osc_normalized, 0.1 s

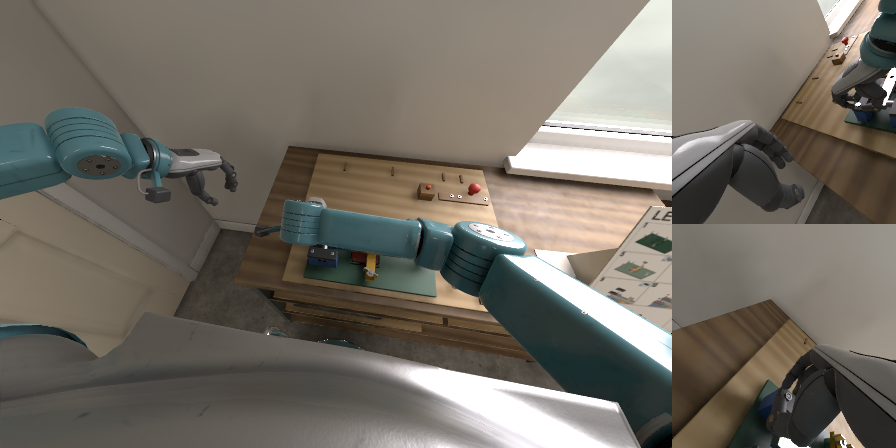R 425 119 79, 0 1 -100, 100 1 0, 5, tips 18 32 107, 18 61 108, 7 43 74. L 411 321 199, 0 0 -100, -94 34 0, 33, tips 15 -23 124, 23 -70 126, 7 -71 126. Base. Camera 130 12 587, 53 9 -85, 17 -99 0

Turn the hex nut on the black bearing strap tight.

[0.012, -0.067, -0.002, 0.000, 0.000, 0.000, 0.89, 0.000, 0.000, 0.000, 0.000, 0.000, 0.000, 0.000, 0.000, 0.000, 0.000, 0.000, 0.000, 0.000, 0.000, 0.000, 0.31, 0.000, 0.000, 0.000, 0.000, 0.000, 0.000, 0.000, 0.000, 0.000, 0.000, 0.000, 0.000]
